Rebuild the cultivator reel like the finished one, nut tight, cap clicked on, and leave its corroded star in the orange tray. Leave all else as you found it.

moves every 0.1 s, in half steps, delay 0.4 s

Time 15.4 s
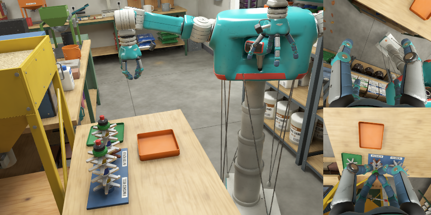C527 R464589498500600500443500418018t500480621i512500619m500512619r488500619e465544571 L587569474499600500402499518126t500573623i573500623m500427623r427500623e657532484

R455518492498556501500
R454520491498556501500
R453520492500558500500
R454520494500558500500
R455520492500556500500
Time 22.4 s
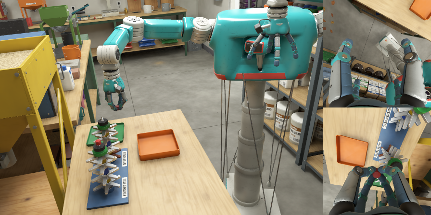C527 R449618494499600500407499537011t500487623i512500623m500511622r488500623e463554564 L587569474499600500402499518126t500573623i573500623m500427623r427500623e657532484

R587566509499492498500i485499491m499486492r516499491
R589566508500490500500i485499491r515499491
R589566508500490500500i485499492r515499492
R587566509500490500500t500511495i485499492r515499492
R587564509500490500500i485499492m499487493r515499492
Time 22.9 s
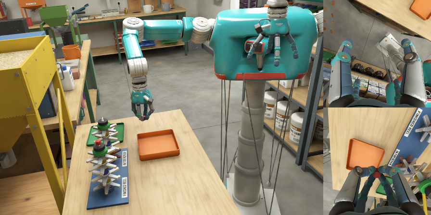C527 R474634496500600500404500529011t500487623i512500623m500512623r487500623e463557564 L587569474499600500402499518126t500573623i573500623m500427623r427500623e657532484

R589566511500492500500i485499492m499487493r515499492e516546454
R587564509500492500500i486499492m499487493r515499492
R586564507500490500500i486499492m499487493r515498492
R580560509500492500500i486498492m499487493r515498492
R570556509500492500500i486498492m499487493r515498492
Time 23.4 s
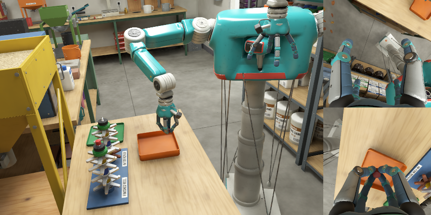C527 R495651498500600500402500521011t500487623i512500623m500512623r487500623e465568556 L587569474499600500402499518126t500573623i573500623m500427623r427500623e657532484

R552554507i486498492m499487493r515498492
R532552504498496501500t500511494i486498492m499487493r515498492
R515544504i486498492m499487493r515498492
R504534502i486498492m499487493r515498492
R500518500i486498492m499487493r515498492
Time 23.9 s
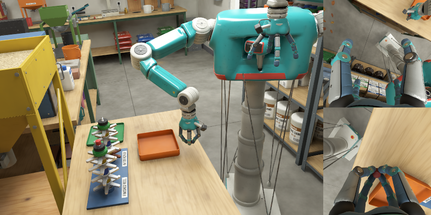C527 R518668501500600500401500513011t500487623i512500623m500512623r487500623e472583544 L587569474499600500402499518126t500573623i573500623m500427623r427500623e657532484

Rt500508496i489499494m499490495r511499494
Rt500503499i496499498m500496498r504499498
Rt500499500i501500500m500501500r499500500
Rt500498500i502500500m500502500r498500500
Rt500496500i503500500m500503500r497500500
